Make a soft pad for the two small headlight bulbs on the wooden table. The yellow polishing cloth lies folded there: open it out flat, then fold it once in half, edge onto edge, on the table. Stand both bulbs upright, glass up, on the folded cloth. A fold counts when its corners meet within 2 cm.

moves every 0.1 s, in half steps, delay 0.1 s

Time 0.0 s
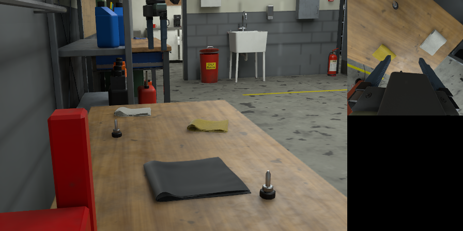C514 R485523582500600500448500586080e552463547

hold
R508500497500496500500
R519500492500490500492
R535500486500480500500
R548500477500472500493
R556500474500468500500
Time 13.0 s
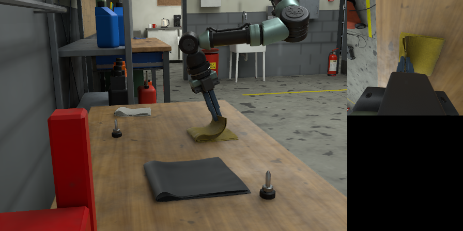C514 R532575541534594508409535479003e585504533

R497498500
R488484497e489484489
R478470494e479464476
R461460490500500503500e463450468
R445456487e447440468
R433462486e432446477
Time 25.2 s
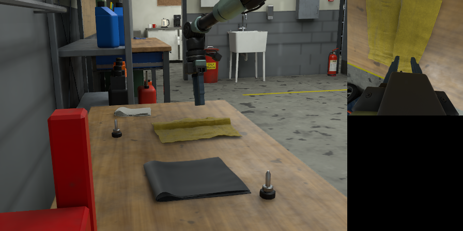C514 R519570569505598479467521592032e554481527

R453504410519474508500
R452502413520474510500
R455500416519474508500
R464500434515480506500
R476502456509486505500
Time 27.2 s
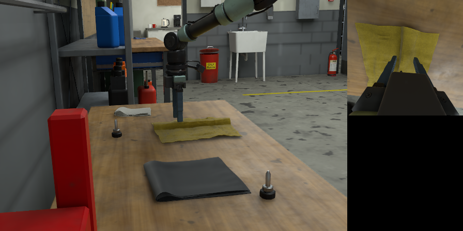C514 R501580558500600500479500598048e560481525

R500538500e493520508
R500526500500500500500e491510505
R500514500
R502506499500500500509
R501506502
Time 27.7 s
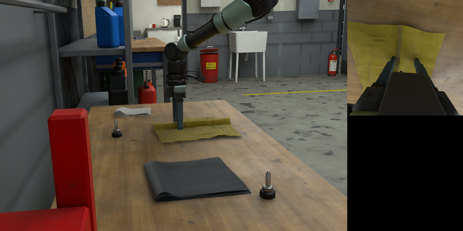C514 R501586559500600500479500598057e558486527

R500506503500500500510
R501506504
R501506504502500499510
R499506506
R500502503
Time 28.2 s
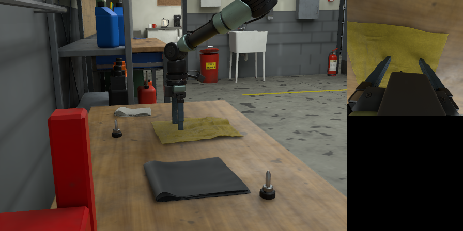C514 R501586560500600500479500598079e558486527

R500484503
R501464502500498500497
R508460494500490500500
R514468489500482500500
R520480484500472500500
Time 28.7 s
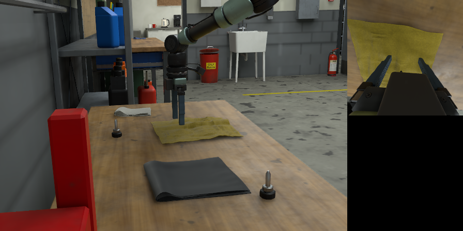C514 R502580559500600500474500597076e560483525

R524492482500466500496
R525496480500464500500e533498494
R527496479500462500497e536496494
R528498478500462500500e540502496
R528498478500464500497e539502498
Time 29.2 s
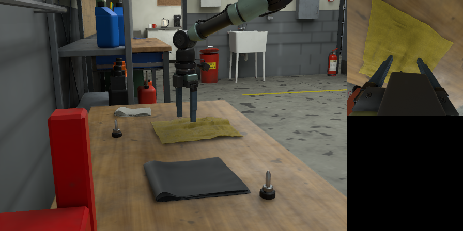C514 R509577554500600500444500583069e569482523

R527496479500464500500
R526496477500462500497
R526498477500462500500
R528498478500464500497
R528496478500464500500
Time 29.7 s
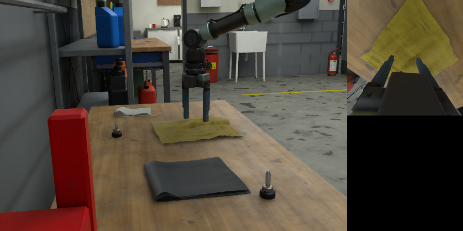C514 R516577548499600500418499558060e580483523

R527496479500464500500
R526498477500464500500e531498504
R526498477500462500495
R527496479502462499500
R527496479500464500497
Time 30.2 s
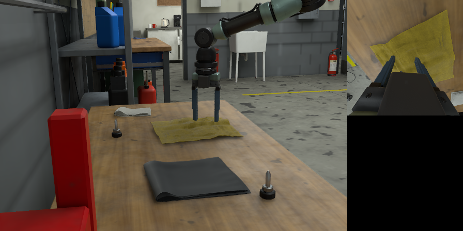C514 R524576542499600500403499525055e591483525

R527496479500464500500
R527496479500464500497
R526498477500464500500
R524498479500466500500e527498509
R520498484499472498500
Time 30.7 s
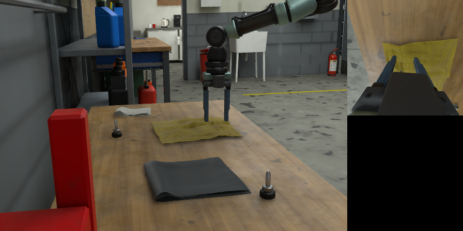C514 R531575536499600500400499491049e601485528

R514498489499482498500
R506500495500490500500
hold
hold
hold
R507518492500502500491
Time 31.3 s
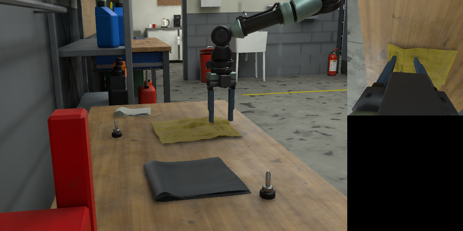C514 R534574534500600500402500478049e604485529

R513538485
R510546487
R505546496
R502538499
R500526500
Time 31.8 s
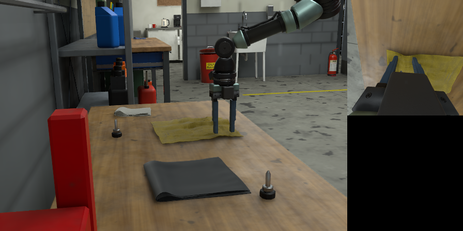C514 R536584531500600500402500479040e604489531

R500512500
R500506500500500500510
hold
hold
hold
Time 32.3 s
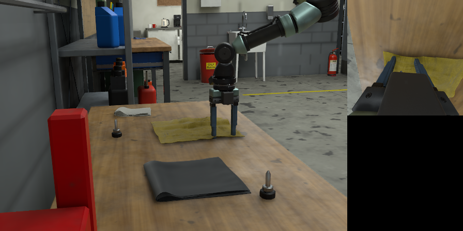C514 R535586531500600500402500479050e604490531

R503506500500498500510
hold
R503502500500500500500
R503484500e503486495
R502466499e507476492
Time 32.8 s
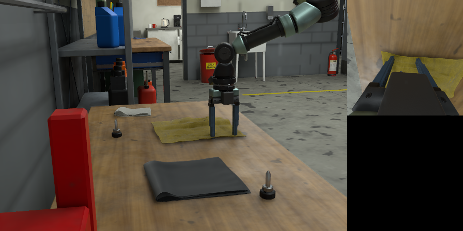C514 R536586531500600500402500479059e604490531

R502460499500508500500
R506466501500516500497
R506480501501526502500
R503490500501534502496
R503494500500536500500
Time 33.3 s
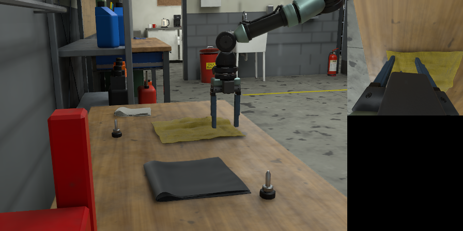C514 R537578531499600500400499490057e606484529

R503494500500538500500
R503494500501538502500
R504494499500538500495e497476492
R506496501500536500500
R504496502501536502500
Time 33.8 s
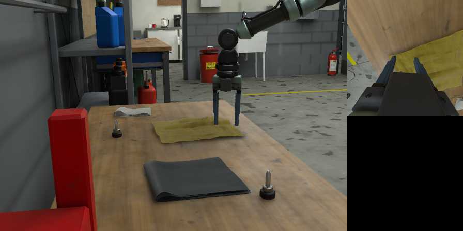C514 R538576531499600500404499526050e605479528

R506494501501536502500
R506494498500538500496
R506496501500538500500
R504496502500536500500e495478494
R504494499500536500500
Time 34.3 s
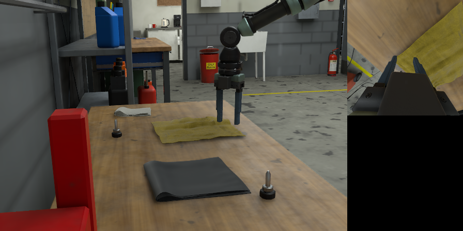C514 R539575532498600501419498559046e605474527

R504494499500538500496
R506496501501538502500
R506496501501536502497
R504494499500536500500
R503494500500538500500
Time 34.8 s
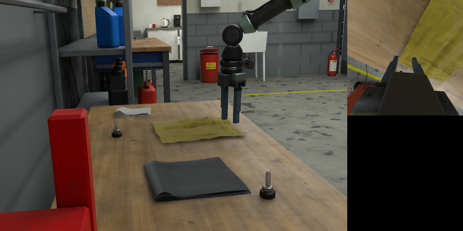C514 R540574531498600502444497583039e604469526

R506494501500536500500
R506496501500534500497
R504498499500528500500
R503498500502518499500e495486497
R500498500502508499500
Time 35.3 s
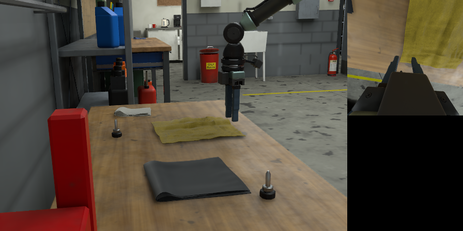C514 R542572531499600503474497597036e603465525

R500500500500502500500
hold
hold
R501516502
R505532503
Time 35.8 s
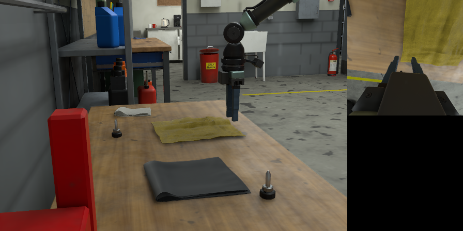C514 R542572532499600503478497597036e603464525

R505544506
R505548506
R504544502
R503534500
R500524500
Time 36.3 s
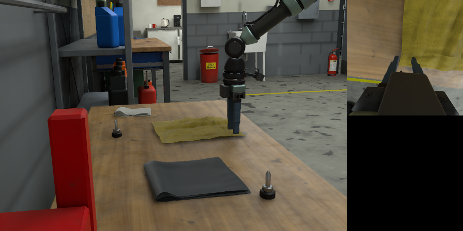C514 R543583533499600503478497597036e602472525

R500516500e504518505
R498508501
R500506500
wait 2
R498506504501500502500
R498506507501500502493
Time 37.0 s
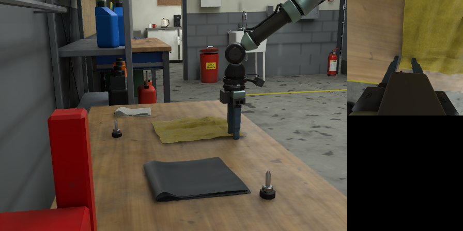C514 R543587533499600503478497597036e602476526

R497506510503500500500
R497506512503500500488
R499506508503500500500
R499506508500500500493
R499504508490500497500
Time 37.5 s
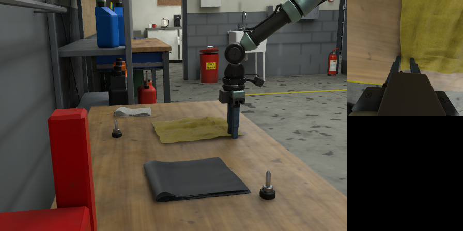C514 R543587534499600504478496597025e602476526

R501504507478500494500
R501502504472500494497
R501502504472500494496
R500502503472500494500
R500502503469500493497
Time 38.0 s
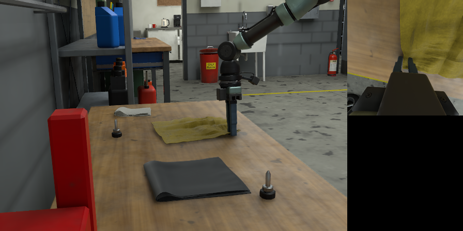C514 R542586535503599486479515597016e599479525

R500502503469500493500
R500504503472500494497
R499506506482500496494
R499508506494500499495
R501508504
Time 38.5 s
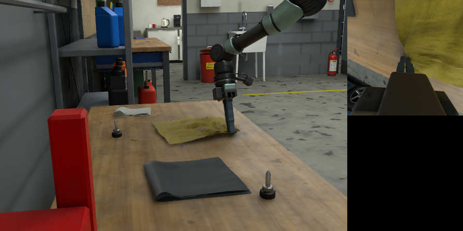C514 R542585536508592463480538590004e591486526

R499508506500498500500
hold
R501504504500500500500
R499490506497500500500
R499472511492500499500
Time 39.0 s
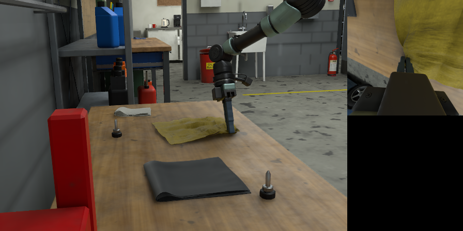C514 R542585537508592462480539590002e590487526

R496454518486500498500
R494444525484500495500
R492442532485500497500e458508498
R491448540489500499500
R491454547
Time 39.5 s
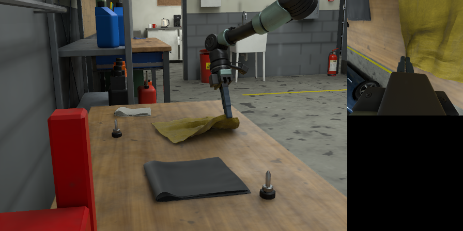C514 R541573543510587451481550585002e584488525

R489462551499500498500e451512505
R489472557e428504505
R487482558e416502510
R488492550e426502512
R491498537e441500513
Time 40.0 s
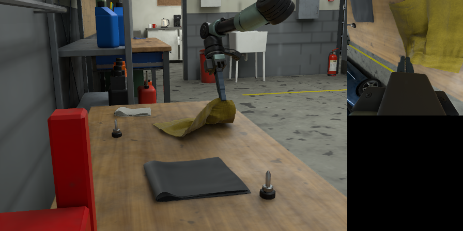C514 R538563558511585449482552583002e567491527

R498500520e468498507
R499500506
hold
hold
hold
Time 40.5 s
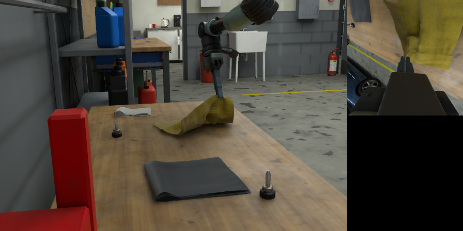C514 R536563563511586449482552583002e559491528

hold
hold
R500508513500496500500e481504508
R500518526500492500500e461506515
R500526536500490500500e452512523
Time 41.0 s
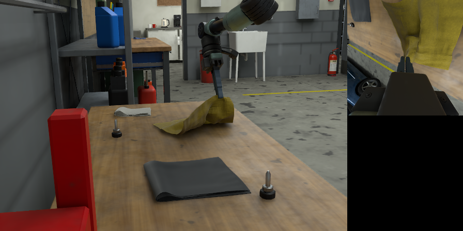C514 R536564564511586450480552583002e558491529

R499532541500488500500e449518529
R499534544500488500500e450522534
R500532543500488500500e455518533
R500526536500490500500e459510529
R498518527500492500500e466502521
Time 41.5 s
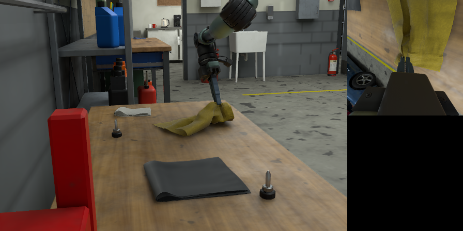C514 R536572575517585451472552580002e544496537

R500508516e480498510
hold
hold
hold
R500484500506496501500e499478488
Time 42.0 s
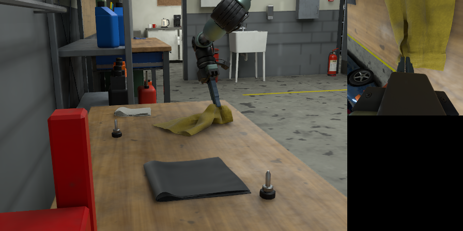C514 R536574579519585451469552579002e539496540

R501466502510490500500e499456476
R503452500513486500500e507448469
R501446502514482502500e510440467
R502442503516482500500e521444466
R502444503516484500500e537460466
